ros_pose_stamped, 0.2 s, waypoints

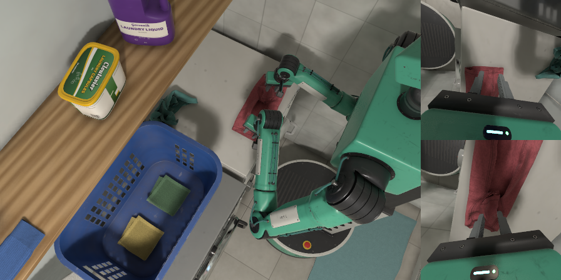R 447 -208 90, 18 -1 -98, 86 49 15, 30. L 431 42 118, 29 -1 -96, 96 -2 29, 32. Base. Camera 293 577 1403, 19 -31 -93, -87 -49 -2
right_pose: {position: {x: 0.4473, y: -0.2082, z: 0.0904}, orientation: {x: 0.505, y: 0.858, z: 0.040, w: 0.081}}
right_gripper: {position: 0.0299}
left_pose: {position: {x: 0.4314, y: 0.0423, z: 0.1181}, orientation: {x: 0.705, y: 0.694, z: 0.101, w: 0.107}}
left_gripper: {position: 0.0324}
base: {forward: 0.0000, left: 0.0000, turn_left: 0.000}

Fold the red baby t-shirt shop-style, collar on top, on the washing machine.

right_pose: {position: {x: 0.4455, y: -0.2106, z: 0.0867}, orientation: {x: 0.472, y: 0.879, z: 0.027, w: 0.062}}
right_gripper: {position: 0.0269}
left_pose: {position: {x: 0.4315, y: 0.0422, z: 0.1180}, orientation: {x: 0.705, y: 0.694, z: 0.101, w: 0.107}}
base: {forward: 0.0000, left: -0.0002, turn_left: 0.000}
